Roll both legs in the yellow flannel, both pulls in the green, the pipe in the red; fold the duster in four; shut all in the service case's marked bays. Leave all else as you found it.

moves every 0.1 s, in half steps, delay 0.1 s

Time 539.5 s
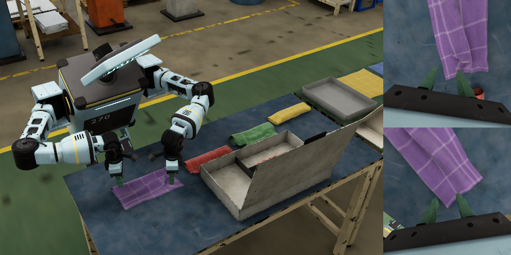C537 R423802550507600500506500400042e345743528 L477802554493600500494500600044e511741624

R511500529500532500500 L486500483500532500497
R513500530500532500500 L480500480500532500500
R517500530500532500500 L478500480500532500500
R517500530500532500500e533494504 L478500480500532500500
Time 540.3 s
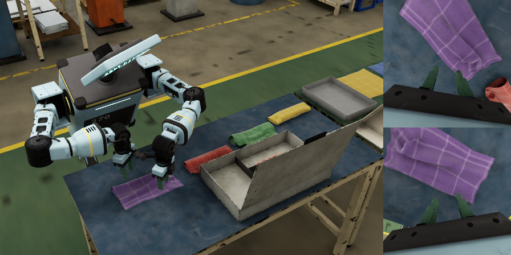C537 R430802563506600497456500410042e358741530 L468802545494600503544500590041e500742614

R518500513500528500500 L483500490500526500500
R519502511500528500500 L484502493502526501500
R518504508500526500500 L481506494501528503500
R518506508498526499500 L480508496501528503500
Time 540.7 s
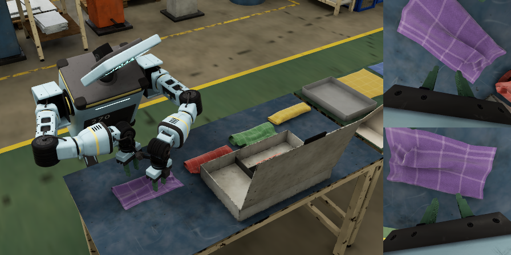C537 R434803565505600496438500421042e364742531 L464803543494600505562500578041e497744611

R519506506498528499500 L481508498504528502500
R519508506499528497500e523496508 L480510500504526502500
R517508505501526498500 L479512502503524503500
R517508505500522500500 L482512501503524503500
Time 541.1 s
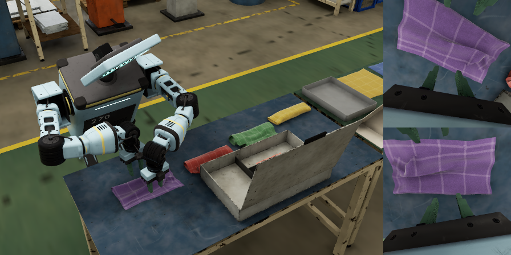C537 R439804567505600494423500436042e369741532 L460805543493599509576500564041e493745608

R514508504500518500500 L486510502503520503500
R512506503498516499500 L488508501504516502500
R507504503498512499500 L491506500502512501500
R504504502500508500500 L493504501
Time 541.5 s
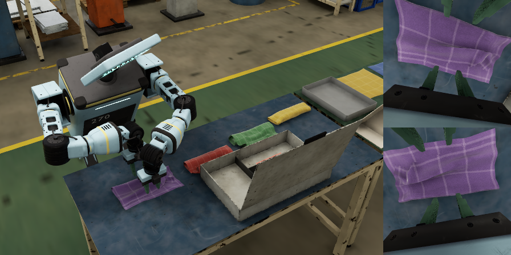C537 R441806567504600493416499445042e372742533 L457807543493599512584500555041e491747607

L497502501500502500500
hold
hold
hold
R501504498 L502504501e502496501
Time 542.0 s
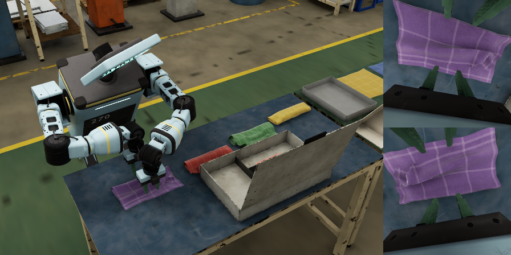C537 R441806568504600493415500447042e372742534 L457807543493599512585500553041e491747607

R502510496 L503510499e500498500
R502518496 L505514498
R500524496 L505518498
R500524496 L504522500
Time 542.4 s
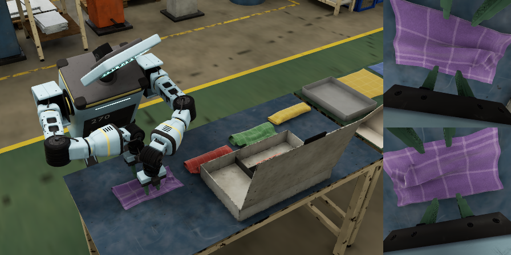C537 R441810567504600493415500447042e372745533 L458810543493599512585500553041e491748607

R502520496 L504518500
R501518498 L502514501
R500514500 L500512500
R500510500 L500512500
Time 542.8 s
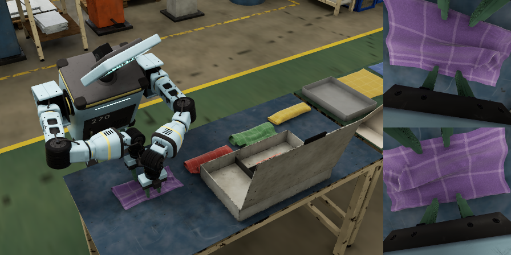C537 R442813566504600493415500447042e373747533 L458813543493599512585500553041e491750607

R500510500500500500497 L500510500
R500508500 L500508500
R500506500
L500504500
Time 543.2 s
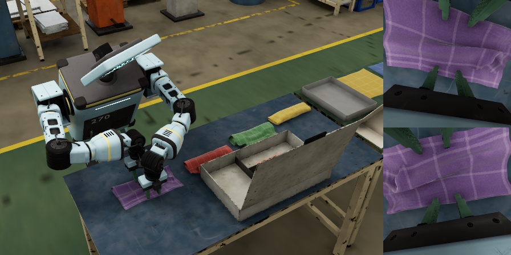C537 R442815566504600493415500447039e373748533 L458815543493599512585500553041e491751607

hold
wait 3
R500500500501500498497 L500504500502500501496
hold
R500502500500500500500
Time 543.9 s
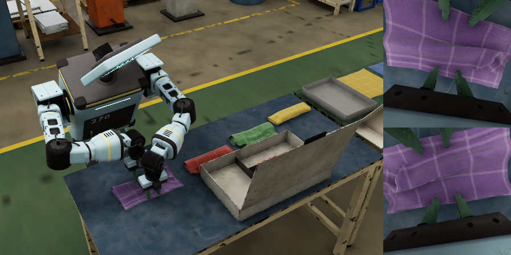C537 R442815566505600493415500447039e372748533 L458815543492599512585500553037e491751607

L502504501
hold
hold
R501500498500500500496 L500504500500500500496
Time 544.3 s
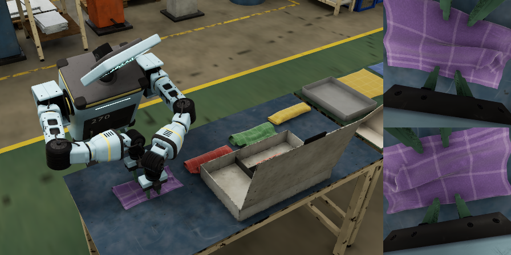C537 R441815566504600493415500447037e373748533 L458815543492599512585500553037e491751607

hold
R500502500
hold
hold
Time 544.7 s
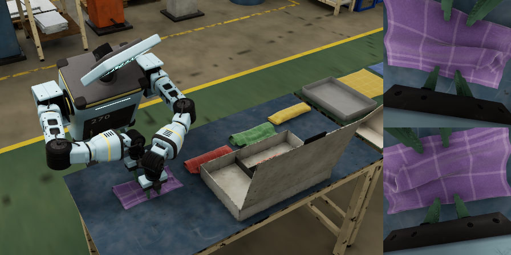C537 R441815566504600492415500447033e373748533 L458815543492599512585500553033e491751607

hold
R500500500500500500497 L502504501500500500496
hold
hold
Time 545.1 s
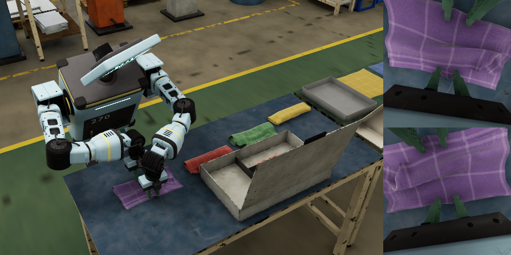C537 R441815566504600492415500447030e373748533 L458815543492599511585501553029e491751607

hold
R501502498500500500496 L500504500501500498496
hold
hold
hold
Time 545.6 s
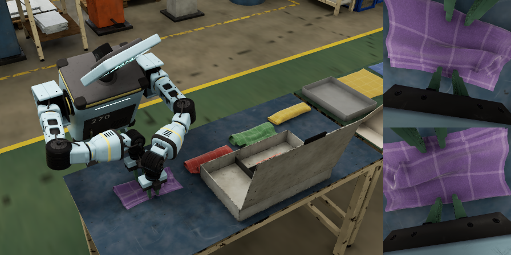C537 R441815566504600492415500447026e373748533 L458815543493599512585500553026e491751607

R500500500500500500496 L502504501500500500496
hold
hold
hold
R502502501500500500496 L500504500500500500497
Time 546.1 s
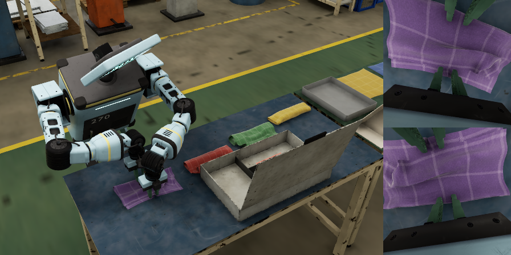C537 R441815566504600492415500447022e373748533 L458815543493599511585500553022e491751607

hold
hold
hold
R500500500501500498497 L502504501502500501496
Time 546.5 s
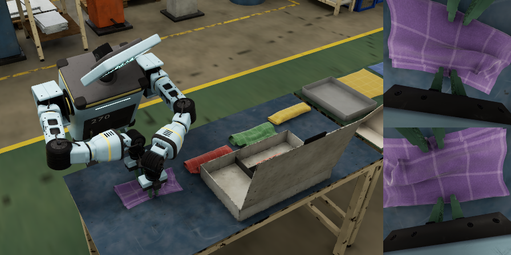C537 R442815566504600492415499447018e373748534 L458815543493599511585500553019e491751607

hold
hold
hold
R501502498499500502496 L500504500500500500496
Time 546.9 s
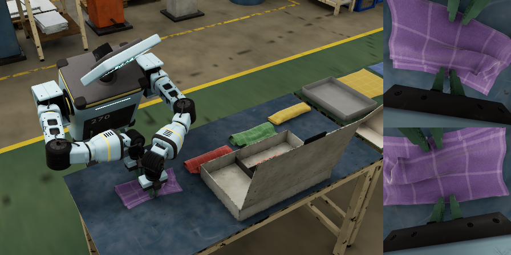C537 R442815566505600493415500447015e372748533 L458815543492599512585500553015e491751607

hold
hold
hold
R500500500501500498497 L500504500500500500497
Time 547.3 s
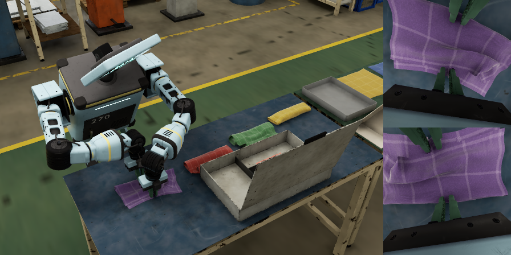C537 R442815566504600492415499447011e373748534 L458815543492599512585500553011e491751607

hold
R500502500500500500503
hold
R500500500500500500497 L503504499500500500497
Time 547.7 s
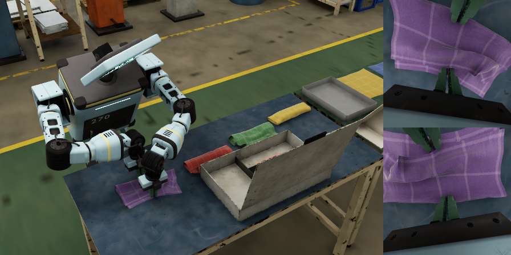C537 R442815566505600492415500447007e372748533 L458815543492599512585500553008e491751607

hold
L500504500501500498504
R501500498500500500506 L500504500
L500504500500500500500
